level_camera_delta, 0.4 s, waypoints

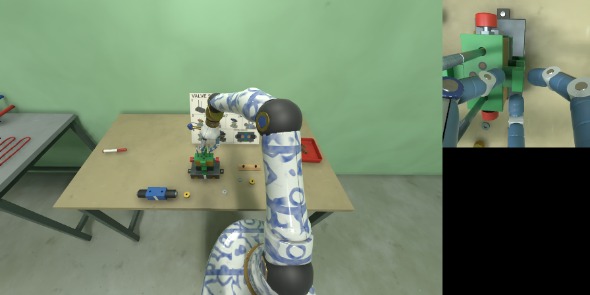R -75 587 520, -23 97 -9, 47 20 86, 28, tips 0 -22 147, 19 11 146, -18 11 147. Base. Head 0 48. Camera 732, 0 74 67, 100 0 0

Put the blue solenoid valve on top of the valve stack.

R494392495500499499501t500499500i500500500m500500500 B500500500
